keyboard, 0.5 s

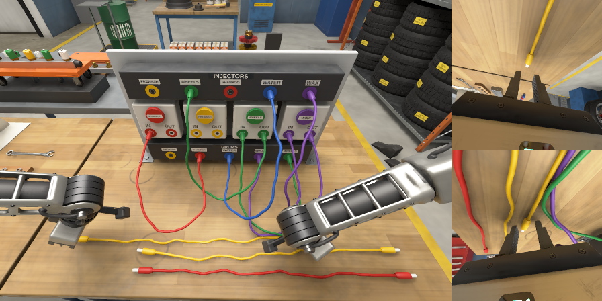R 226 531 209, 46 85 26, -50 0 87, 35. L -379 493 202, -57 82 2, -2 1 -100, 25. Base. Head 0 46. Camera 555, 0 72 70, 100 0 0

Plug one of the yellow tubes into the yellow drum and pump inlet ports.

R> f8 x35
